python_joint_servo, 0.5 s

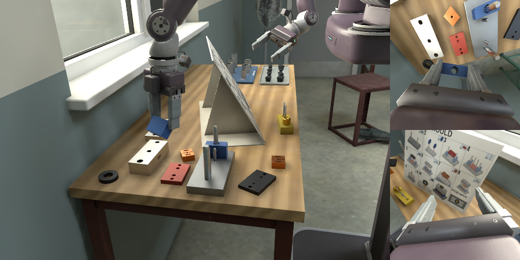R joints 51 35 44 116 -84 -65 143, 349 -223 201, 68 59 -44, 73 -62 30, 94. L joints 19 64 -7 82 -5 36 45, 543 370 159, 5 7 -100, -87 49 -1, 58. Torso joints 840. Base. Camera 261 1078 471, 26 -87 -41, -97 -26 -6
right.servo_j([0.886, 0.608, 0.774, 2.032, -1.468, -1.128, 2.501])
right.gripper.move(0.094)
left.servo_j([0.339, 1.126, -0.114, 1.426, -0.084, 0.631, 0.787])
left.gripper.move(0.058)
torso.move(0.840)
base.move(0.000, 0.000, 0.000)

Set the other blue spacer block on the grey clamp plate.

left.servo_j([0.360, 1.079, -0.091, 1.485, -0.080, 0.570, 0.483])
left.gripper.move(0.047)
